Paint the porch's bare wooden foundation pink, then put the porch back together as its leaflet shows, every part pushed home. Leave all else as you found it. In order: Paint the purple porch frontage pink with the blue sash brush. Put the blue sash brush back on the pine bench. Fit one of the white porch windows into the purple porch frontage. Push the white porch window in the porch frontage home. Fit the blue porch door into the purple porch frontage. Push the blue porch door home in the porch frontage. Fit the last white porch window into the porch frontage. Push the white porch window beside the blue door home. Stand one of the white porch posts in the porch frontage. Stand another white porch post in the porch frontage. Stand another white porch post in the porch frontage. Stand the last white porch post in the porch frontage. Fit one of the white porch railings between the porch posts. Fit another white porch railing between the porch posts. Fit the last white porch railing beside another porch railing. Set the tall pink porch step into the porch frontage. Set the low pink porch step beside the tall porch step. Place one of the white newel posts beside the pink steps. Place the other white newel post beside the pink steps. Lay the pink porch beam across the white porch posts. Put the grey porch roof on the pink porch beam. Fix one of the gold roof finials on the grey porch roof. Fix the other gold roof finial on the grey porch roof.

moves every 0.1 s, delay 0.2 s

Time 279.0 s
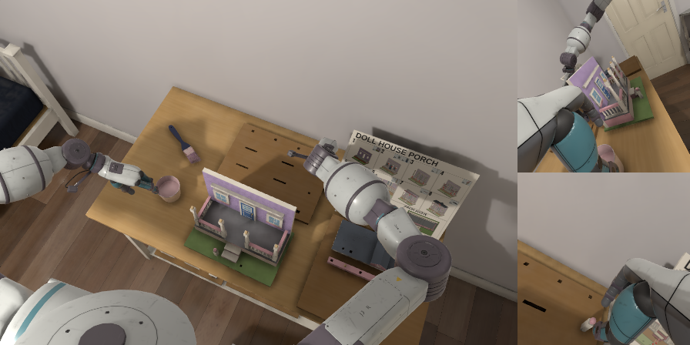C563 R553833426500600500549500587016t521533653i523584655m508555593e588734306 L400817391526597497404526510046t521488653i521397654m509446593e289723328

R500523500500501499500t500502500i500499500e494510506
R500517500t501506499i501495499m500500499e496508503
R500507500t500501500i500498500m500499500
Rt500501500i500498500m500500501
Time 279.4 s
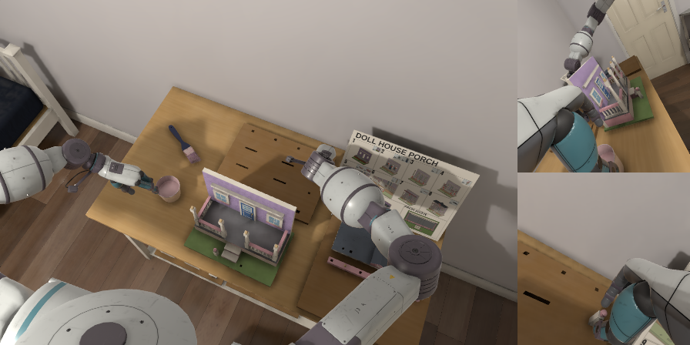C563 R553844426500600500551500586012t521535653i523582655m508554593e586739308 L400817391526597497404526510046t521488653i521397654m509446593e289724328

Rt501506499i501493499m500500498
R500501500t500501500i500498500m500501500
Rt500503500i501497500
Ri500498501m500500501
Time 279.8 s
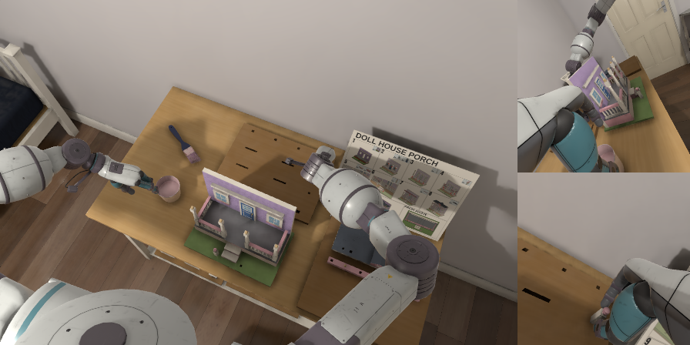C563 R553844426500600500551500586006t522539653i524577654m508554592e586740309 L400817391526597497404526510046t521488653i521397654m509446593e289724328

Rt499503500i500496500
Rt499503500i500495500
Rt500503500i501495500
Rt500503500i500497500
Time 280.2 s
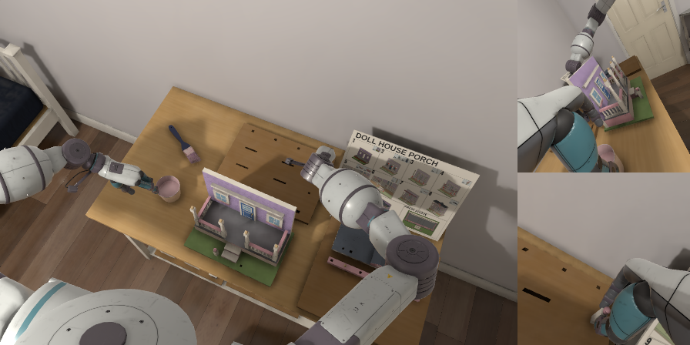C563 R553845426500600500551500586002t521541653i524574655m508554593e586740309 L400817391526597497404526510046t521488653i521397654m509446593e289724328

Rt501504499i501495498m500500499
Rt502510497i502490496m500500496
Rt502515495i503485494
R500499500m500500496
